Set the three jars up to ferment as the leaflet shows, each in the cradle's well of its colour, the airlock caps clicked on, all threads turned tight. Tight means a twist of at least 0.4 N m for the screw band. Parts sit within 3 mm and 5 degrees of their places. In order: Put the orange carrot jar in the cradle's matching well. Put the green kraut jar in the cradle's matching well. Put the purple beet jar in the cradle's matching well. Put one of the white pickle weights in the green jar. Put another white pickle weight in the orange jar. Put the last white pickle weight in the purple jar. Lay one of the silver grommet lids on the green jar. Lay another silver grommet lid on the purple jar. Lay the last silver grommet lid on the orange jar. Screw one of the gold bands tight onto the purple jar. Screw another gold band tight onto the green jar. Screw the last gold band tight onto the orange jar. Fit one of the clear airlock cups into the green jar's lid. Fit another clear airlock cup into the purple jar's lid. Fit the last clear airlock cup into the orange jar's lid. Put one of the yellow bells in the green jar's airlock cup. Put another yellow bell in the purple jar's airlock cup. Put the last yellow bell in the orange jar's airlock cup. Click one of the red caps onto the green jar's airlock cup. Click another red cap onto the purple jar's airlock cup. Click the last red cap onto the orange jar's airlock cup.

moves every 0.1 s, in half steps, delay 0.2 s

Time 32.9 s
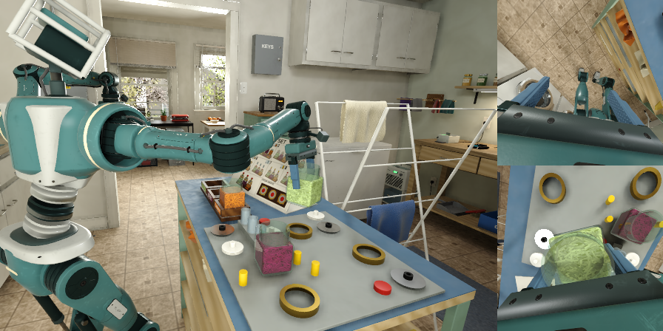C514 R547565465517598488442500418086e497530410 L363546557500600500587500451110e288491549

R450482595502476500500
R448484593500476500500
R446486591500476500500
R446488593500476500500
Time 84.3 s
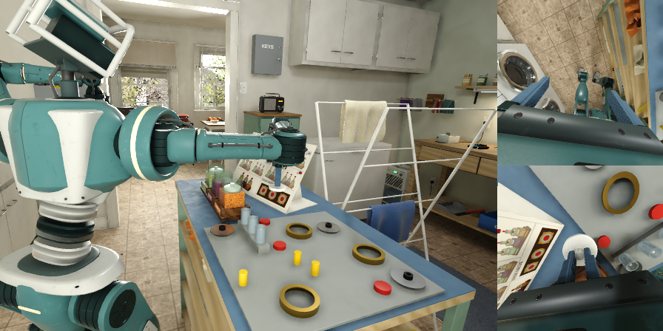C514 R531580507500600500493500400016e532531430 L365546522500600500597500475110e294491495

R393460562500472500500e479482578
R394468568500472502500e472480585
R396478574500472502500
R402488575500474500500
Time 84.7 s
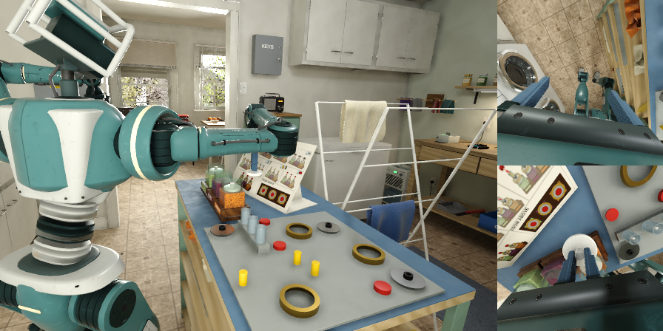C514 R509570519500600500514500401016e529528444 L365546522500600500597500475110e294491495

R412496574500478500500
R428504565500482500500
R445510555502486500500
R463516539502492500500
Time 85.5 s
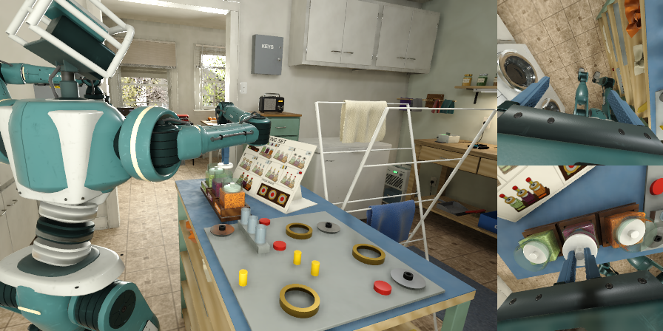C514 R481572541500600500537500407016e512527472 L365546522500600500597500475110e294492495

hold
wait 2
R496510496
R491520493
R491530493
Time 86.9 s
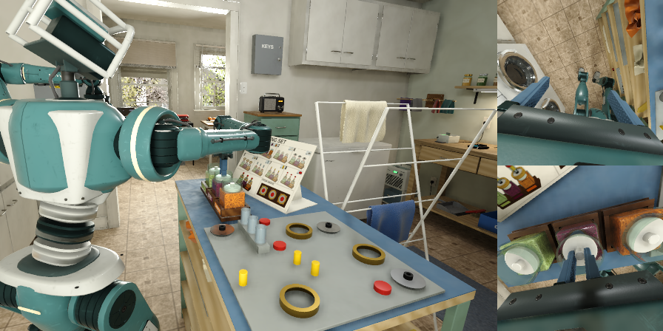C514 R480585540500600500537500407016e513533471 L365546522500600500597500475110e294492495

hold
R500504500498500500513
hold
R500502500500500500500
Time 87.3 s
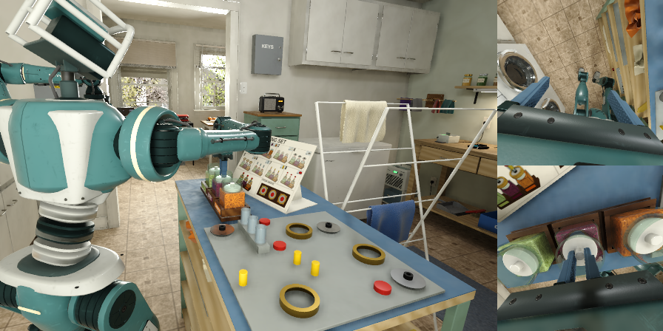C514 R480586540500600500537500407017e513534471 L365546522500600500597500475110e294492495

hold
R500488500
R500470500
R498458496
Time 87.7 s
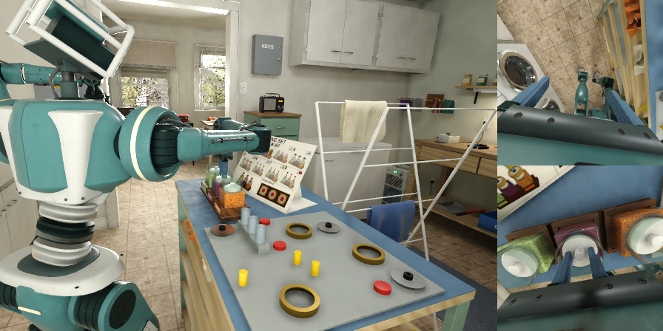C514 R480586540500600500537500407029e513533472 L365546522500600500597500475110e294492495

R491460487500504500500
R483468469500512498500
R475474450502524496500
R469480426501536494500
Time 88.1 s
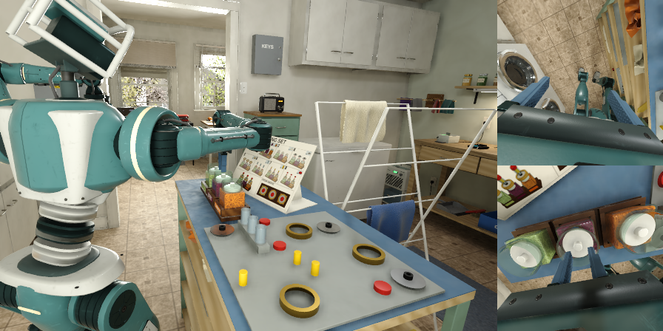C514 R478578538500600500535500406029e514531471 L365546522500600500597500475110e294492495

R469490402499550494500
R476504390499560492500e532496453
R488516387497564490500e531500449
R500528388497564490500e531506445
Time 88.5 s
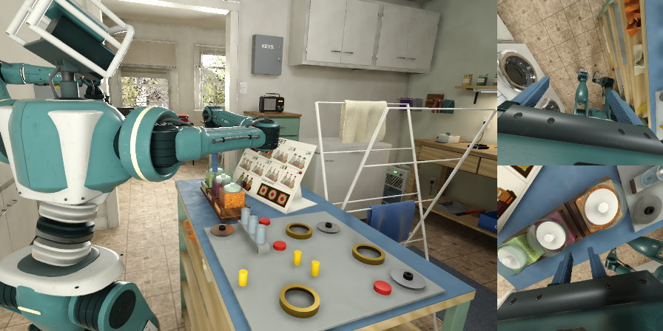C514 R473575521505600501506501400029e519529464 L365546522500600500597500475110e294492495

R510538389495566490500e529512443
R520544392493566493500e528510435
R529552395493566493500e527518425
R537558402493564493500e523518422
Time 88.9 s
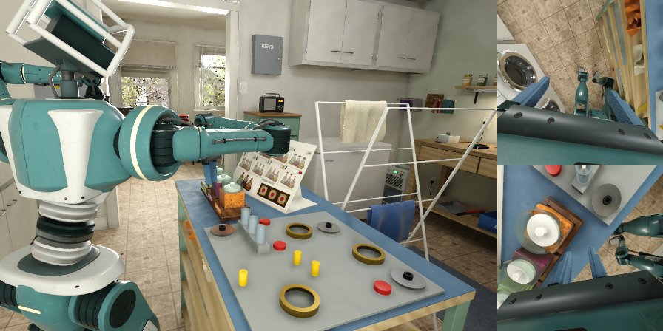C514 R474581497511599496460501409029e525530453 L365546522500600500597500475110e294491495

R542560412493558493500
R540554428493546495500
R535546445494536497500
R527540463496524498500
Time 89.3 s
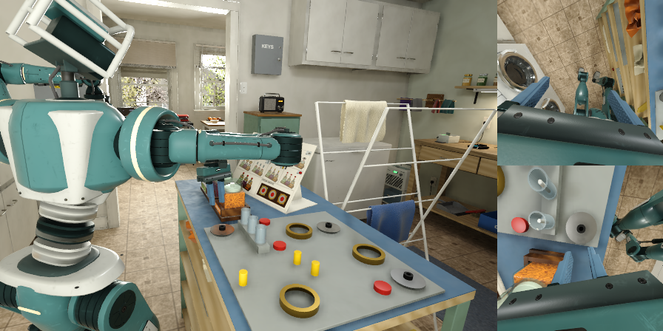C514 R482593478512598487424500435029e531533436 L365546522500600500597500475110e294492495

R516534482498512498500
R507524493
hold
R500502500500500500500
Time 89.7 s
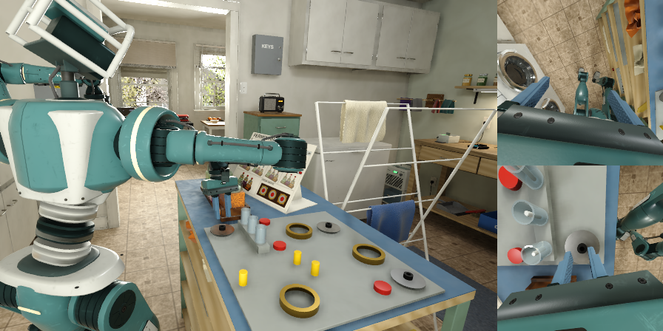C514 R486602471511598482415500447029e532536426 L365546522500600500597500475110e294492495

hold
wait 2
R498512498500500500513
R494526497
R494530499
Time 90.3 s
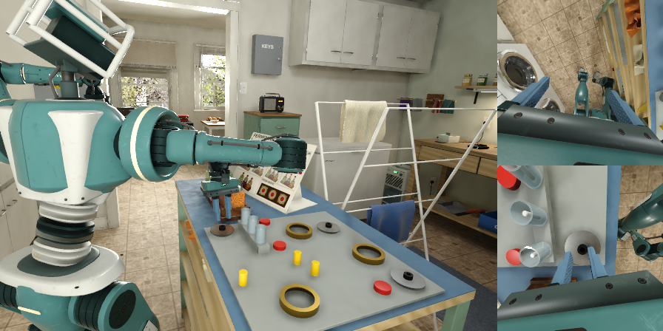C514 R486602471511598482415500447029e532536426 L365546522500600500597500475110e294492495

R496526498
R500520498
R500514500
R500508500
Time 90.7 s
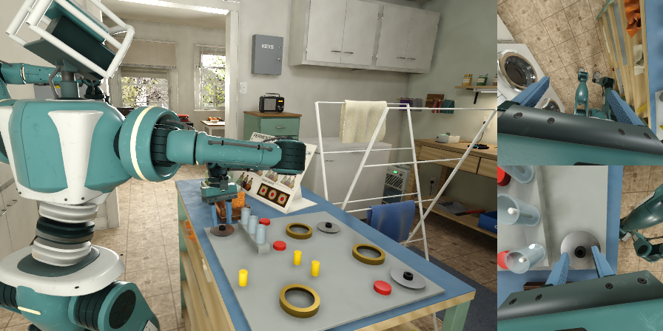C514 R485608470511598482415500447042e531538427 L365546522500600500597500475110e294492495

hold
R500500500
hold
R500500500500500500460
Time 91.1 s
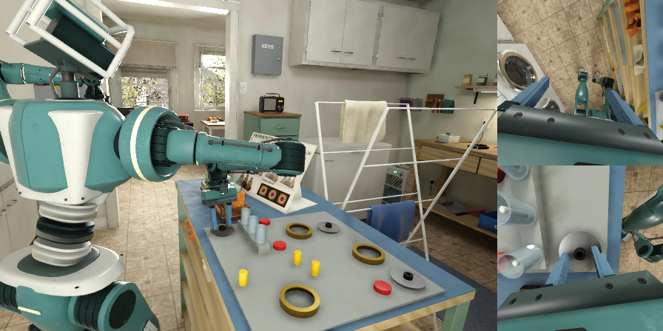C514 R485609470511598482415500447042e531538427 L365546522500600500597500475110e294492495

R500500500500500500460
R500500500500500500460
R500500500500500500466
hold
hold
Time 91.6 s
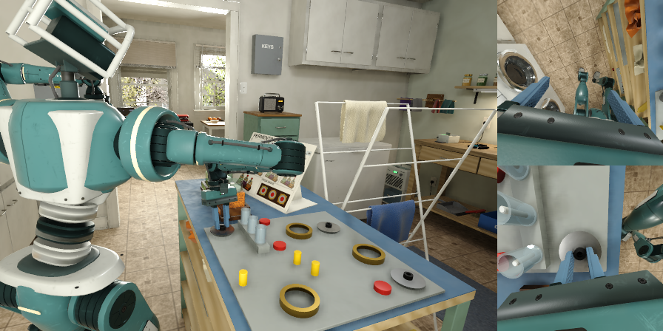C514 R485609471511598482415500447021e531538427 L365546522500600500597500475110e294492495

R500496500
R496476504500498500500
R489454511500494500500
R473438531500484500500
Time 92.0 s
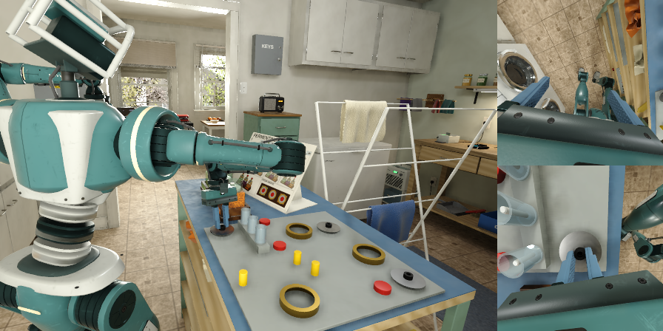C514 R485609470511598482415500447020e531538427 L365546522500600500597500475110e294492495

R458430550500476500500
R446428571500468500500e479480602
R442430588500462500500
R443434600500456500500
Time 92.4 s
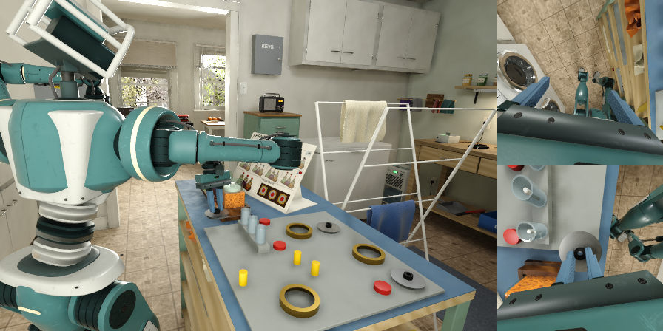C514 R479595478513598484423500436020e530536436 L365546522500600500597500475110e294492495

R447438605500454502500e450464607 Le500500502
R456440610500452502500e442448594
R462444616500452502500e443436578
R473448621502452500500e438448570
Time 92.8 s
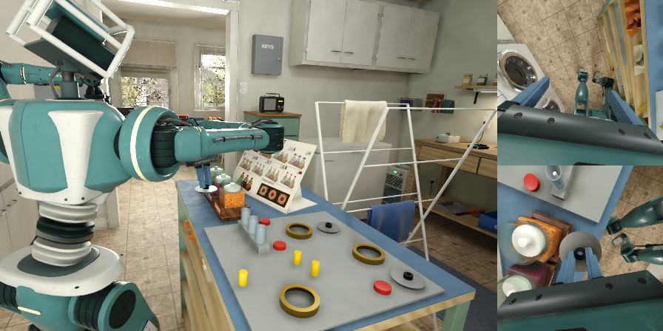C514 R466580502518598489452499413020e519527464 L365546522500600500597500475110e294492495

R483450624502450500500e441466560
R493456625502450502500e441476554
R502460628502450502500
R514464629504452500500
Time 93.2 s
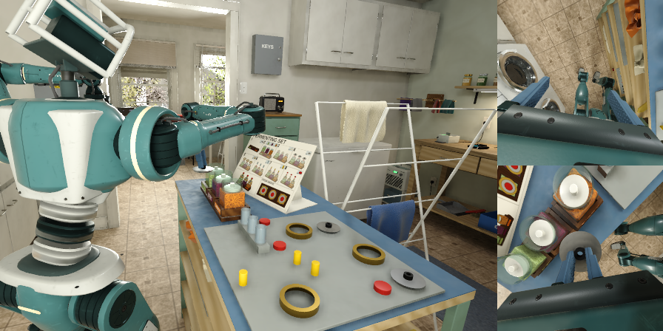C514 R461569528520598496486499401020e505518478 L365546522500600500597500475110e294492495

R522472629504454500500
R533484623502458500500
R541496615502464500500
R541514593504470500500
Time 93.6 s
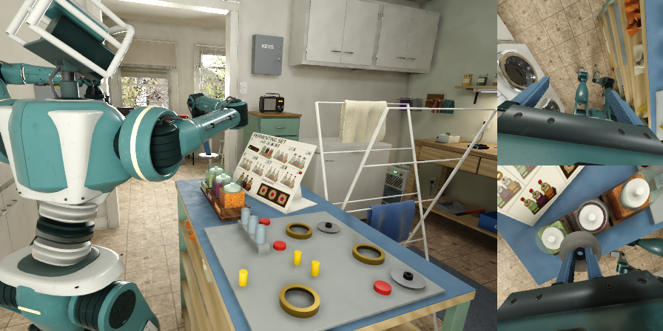C514 R463563552520598502516499401020e495516485 L365546522500600500597500475110e294492495

R536532567504476498500
R526540538502486498500
R513538515502494498500
R506526503502498500500
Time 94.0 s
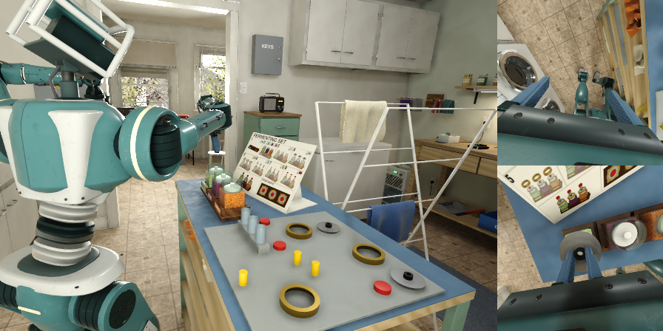C514 R470568570519598507536499407020e480520493 L365546522500600500597500475110e294492495

hold
R500502500500500500500
hold
hold
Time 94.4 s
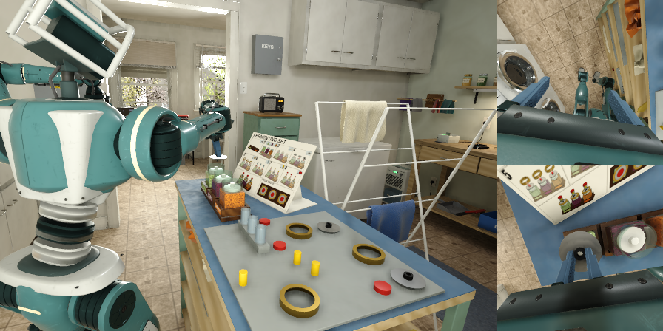C514 R471571571519598508537500407020e481521493 L365546522500600500597500475110e294492495

hold
R496510496
R489518493
R485526493
R487526493
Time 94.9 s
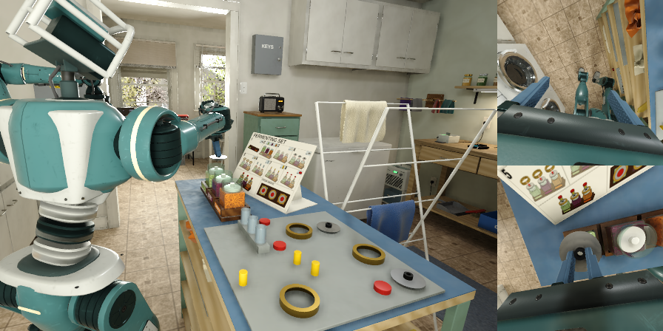C514 R470572570519598508537500407020e481522493 L365546522500600500597500475110e294492495

R493524495
R498522498
R500518500
R500512500
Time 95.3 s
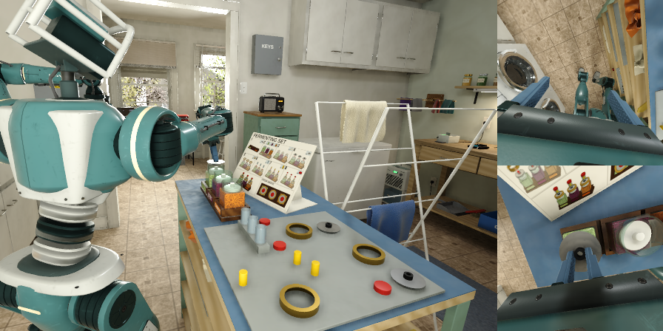C514 R468577569519598508537500407020e483525493 L365546522500600500597500475110e294492495

R500506500
hold
hold
R500502500500500500522
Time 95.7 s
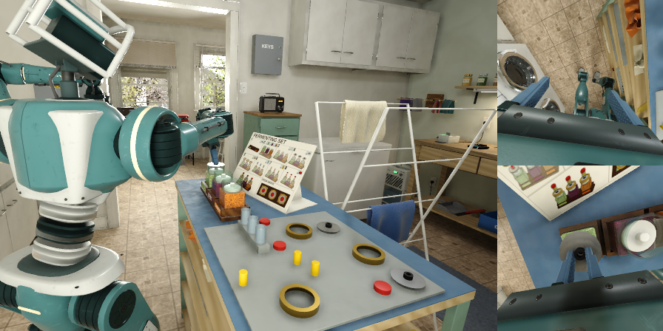C514 R468579569519598508537500407020e483525493 L365546522500600500597500475110e294492495

R500500500
hold
hold
hold
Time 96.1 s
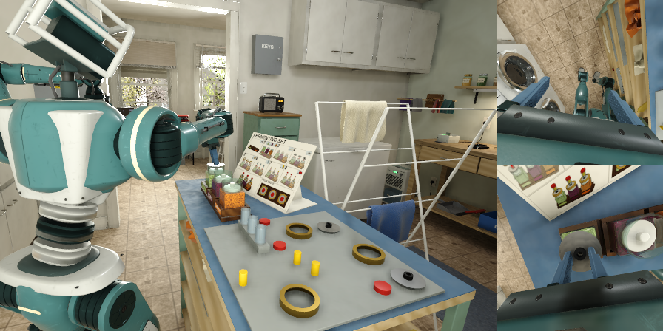C514 R468580569520598508537500407039e483525493 L365546522500600500597500475110e294492495

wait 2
R500498500
R502486500
R504466498
R517456486500500502500
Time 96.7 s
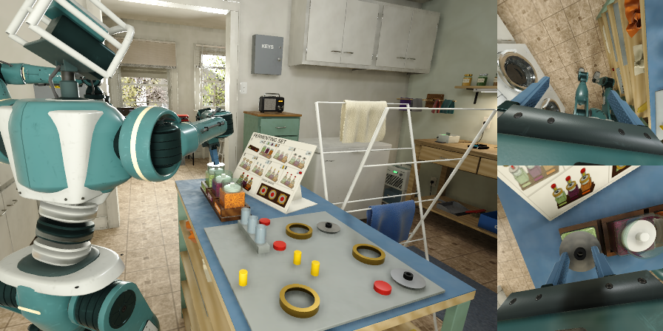C514 R468579569519598508537500407042e483525493 L365546522500600500597500475110e294492495

R537460468498502502500
R566476448498502504500
R586492432498504504500
R597504421496504504500
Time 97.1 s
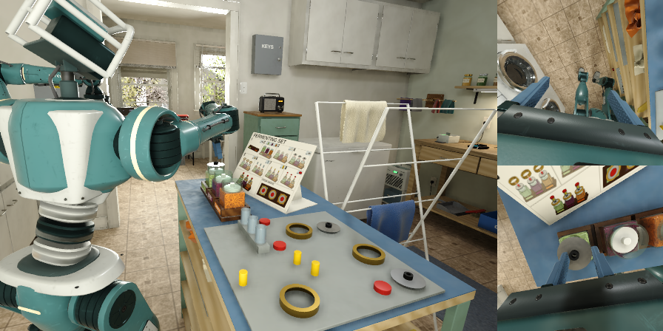C514 R476570563518598508537500407042e493521488 L364546522500600500597500475110e294492495

R601514416496504504500
R603520416497504506500
R605526414497506506500
R603528416497506506500
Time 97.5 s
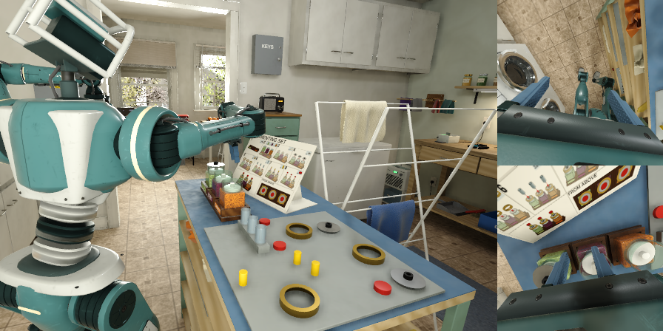C514 R495572548516599506534500406042e509521476 L365546522500600500597500475110e294492495

R601530416497506506500
R601530416499506506500
R601530416499506506500
R601532418497504506500e529510417
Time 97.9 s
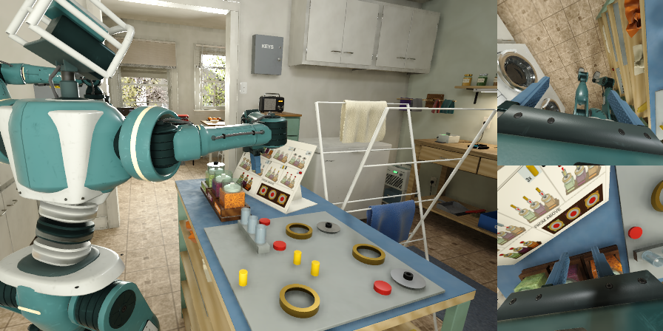C514 R519579529511599504530500404042e526526451 L365546522500600500597500475110e294492495

R601534418497504506500e521508424
R601534416499506506500e518510428
R601536416499506506500e510512435
R601534418498506504500
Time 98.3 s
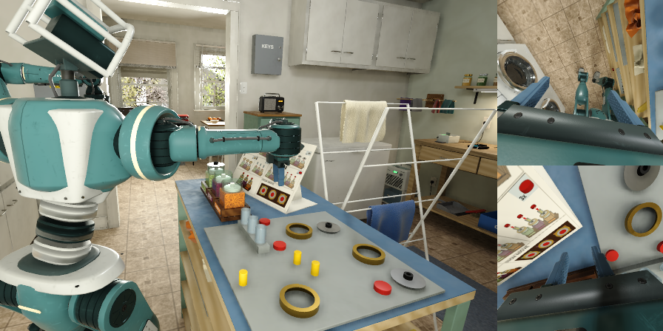C514 R541586511506600502526500403042e531529434 L365546522500600500597500475110e294492495

R599536421498504504500
R597536423498504504500
R592534425498504504500
R580530434498504502500
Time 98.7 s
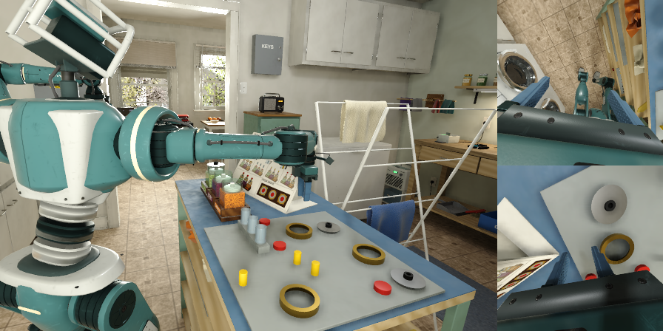C514 R560592497502600501523500403042e532531426 L365546522500600500597500475110e294492495

R565526446
R547524462500502500500
R526524480
R511520493
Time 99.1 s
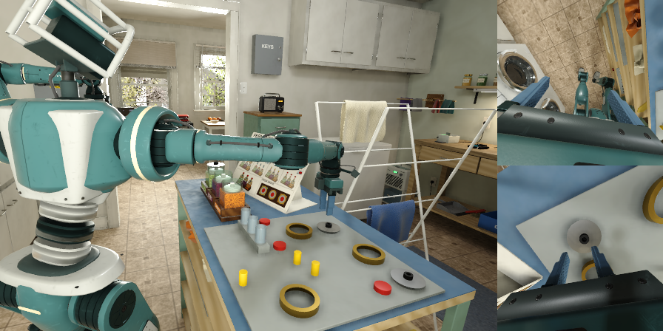C514 R577599483500600500521500402042e532533423 L365546522500600500597500475110e294492495

hold
hold
hold
hold
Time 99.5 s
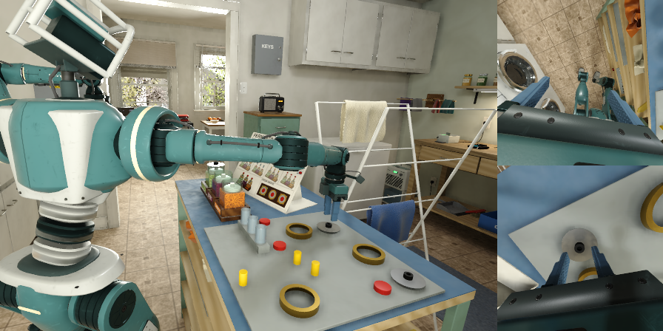C514 R579602482500600500521500402042e532533424 L365546522500600500597500475110e294492495

hold
R498514500
R498528500
R498534500
R500530500
R500524500
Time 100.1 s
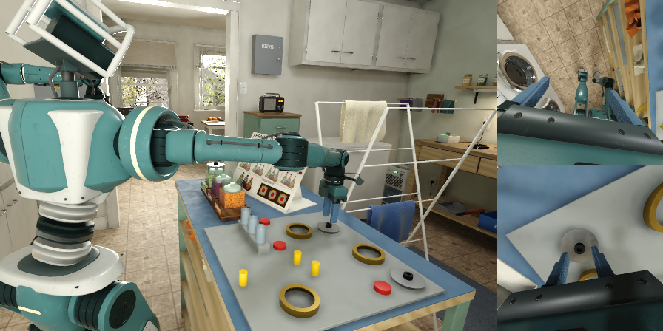C514 R578606482500600500521500402042e532535425 L365546522500600500597500475110e294492495

R500516502
R500508502
hold
R500500500
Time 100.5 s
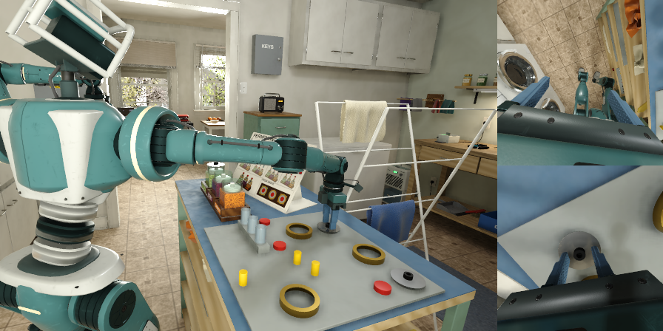C514 R578610482500600500521500402042e532536426 L365546522500600500597500475110e294492495

hold
R500500500500500500460
R500500500500500500460
R500500500500500500461
hold
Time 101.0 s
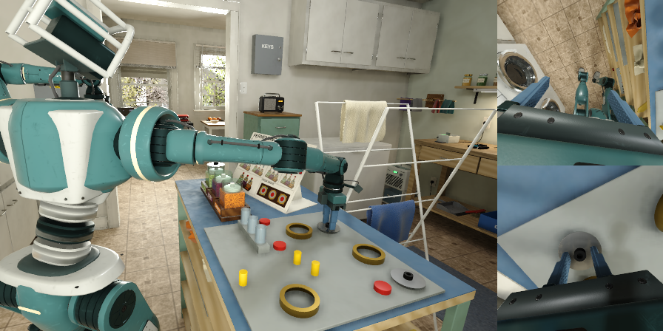C514 R578611483500600500521500402034e532536426 L365546522500600500597500475110e294492495

hold
hold
R498498500
R492486503
R485474509
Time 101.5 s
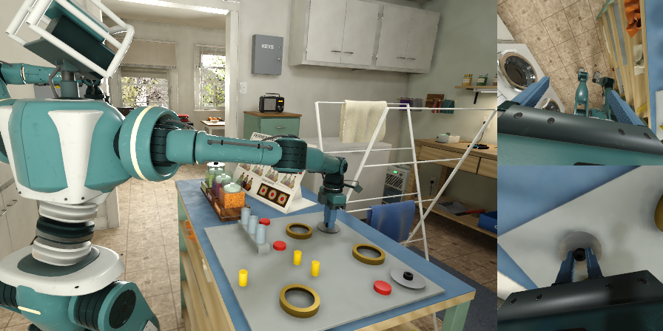C514 R578611483500600500521500402021e532536426 L365546522500600500597500475110e294492495

R470464519
R454458528500498502500
R435450540500496502500
R422444549500496502500
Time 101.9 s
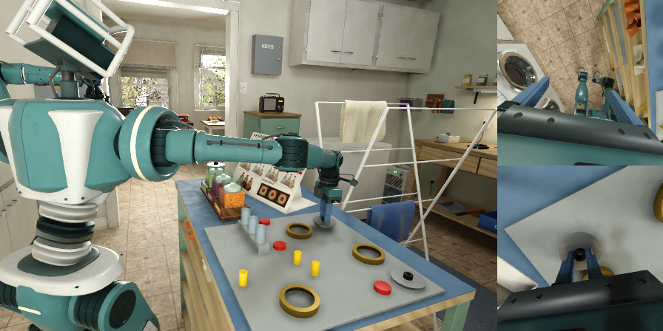C514 R572603486500600500521500402021e532534423 L365546522500600500597500475110e294492495

R413442556498496500500e501482508
R407444559498494500500e502484520
R403444561500494502500e497486528
R403448561500494502500e495486537
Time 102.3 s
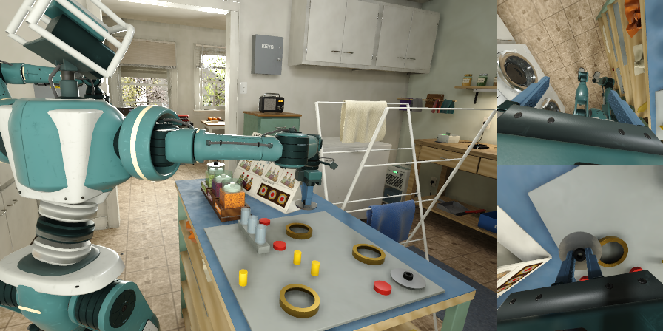C514 R554591497501600500525500403021e532530424 L365546522500600500597500475110e294491495

R403450563500494502500
R401454563500494500500
R399456563500494500500
R399460563500494502500
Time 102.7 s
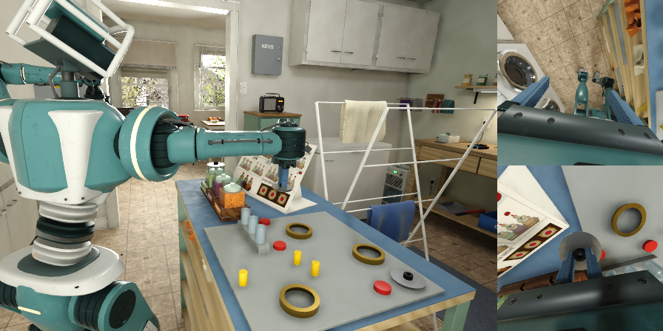C514 R536581508500600500528500404021e531528431 L365546522500600500597500475110e294492495

R397464564500494502500
R398468566500494500500
R396472566500494500500
R398476566500494500500e461480578
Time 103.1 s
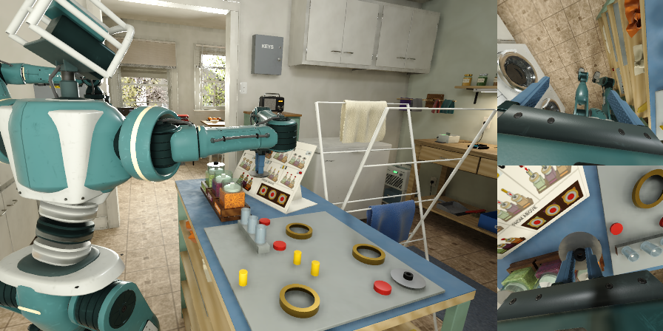C514 R511572523500600500533500406021e527525449 L365546522500600500597500475110e294492495

R403482561e457478574
R413488554500496500500
R428496545
R445502535502498502500
